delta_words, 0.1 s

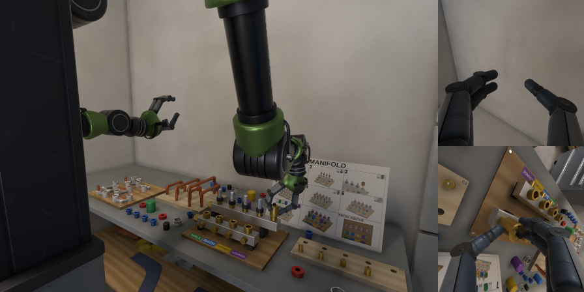R 203 354 764, -50 87 -1, -86 -50 -2, 25, tips 0 -21 144, 12 21 146, -12 21 146. L -167 2 836, 51 -47 73, 27 88 38, 44, tips 0 31 145, 12 -30 147, -12 -30 147. Base. Camera 481, 0 17 99, 100 0 0

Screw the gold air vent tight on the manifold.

R near 4 tipnear 1 cw 41 close 15t500513495i500487496m500486496 L left 1 near 1 tipaway 0 open 1t500500500i500500500m500500500 B500500500
